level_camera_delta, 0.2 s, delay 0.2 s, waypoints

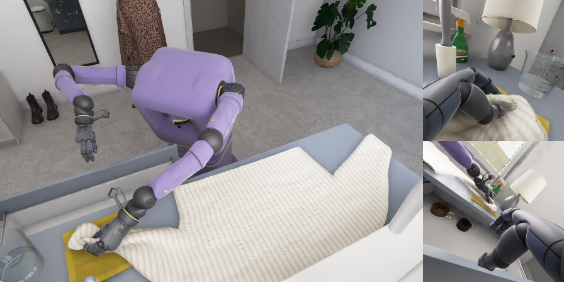R -480 702 713, 5 94 -33, 14 -34 -93, 55, tips 17 5 106, 26 75 107, 7 75 107. L -370 727 359, -81 58 -6, -1 10 100, 10, tips 15 -19 105, 26 -45 109, 7 -45 109. Camera 963, -2 67 74, 100 3 0

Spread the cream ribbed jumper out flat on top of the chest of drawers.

R500500500500500500499t499500500i500500500m500500500 L500499499500500500503t502501500i500489498m500487499
